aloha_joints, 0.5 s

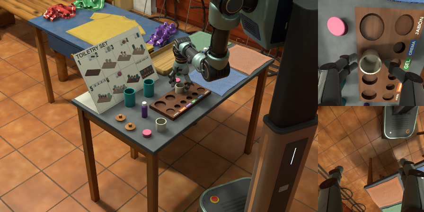R joints -38 79 125 58 -66 -52, 293 -399 204, 0 0 -100, 0 100 0, 126, tips 0 -75 146, 12 74 147, -12 74 147. L joints 7 -5 79 -4 -86 26, 451 204 51, 0 0 -100, -90 -43 0, 62, tips 0 40 145, 12 -39 147, -12 -39 147. Torso joints 862. Base. Camera -974 910 1117, 74 -31 -60, -38 -93 1
[0.115, -0.079, 1.387, -0.076, -1.500, 0.459, 0.49, 0.000, 0.040, 0.145, 0.012, -0.039, 0.147, -0.012, -0.039, 0.147, -0.657, 1.373, 2.183, 1.020, -1.148, -0.905, 1.00, 0.000, -0.075, 0.146, 0.012, 0.074, 0.147, -0.012, 0.074, 0.147, 0.862, 0.000, 0.000, 0.000]

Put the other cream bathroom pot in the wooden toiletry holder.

[0.077, -0.070, 1.566, -0.067, -1.640, 0.445, 0.51, 0.000, 0.040, 0.145, 0.012, -0.039, 0.147, -0.012, -0.039, 0.147, -0.657, 1.374, 2.184, 1.020, -1.148, -0.904, 1.00, 0.000, -0.075, 0.146, 0.012, 0.074, 0.147, -0.012, 0.074, 0.147, 0.862, 0.000, 0.000, 0.000]
